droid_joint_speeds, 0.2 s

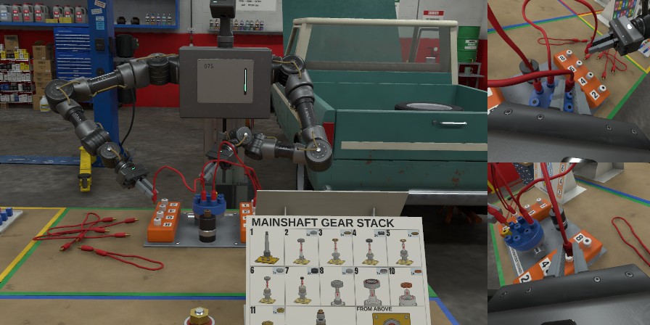R joints 59 69 -107 116 2 0 -125, 448 -249 143, 44 73 -52, 86 -51 1, 15. L joints 41 17 -102 129 40 -71 -154, 370 -74 182, 55 -61 -57, -74 -68 1, 15. Torso joints 923. Base. Camera 2073 -22 697, -96 5 -26, 4 100 2

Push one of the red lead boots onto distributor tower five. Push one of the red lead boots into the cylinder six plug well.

[-0.06, -0.07, 0.00, -0.07, 0.11, 0.05, -0.01, 1.00, 0.04, -0.05, 0.58, -0.28, -1.69, -0.07, 1.32, 1.00, 0.004, 0.000, 0.000, 0.00]
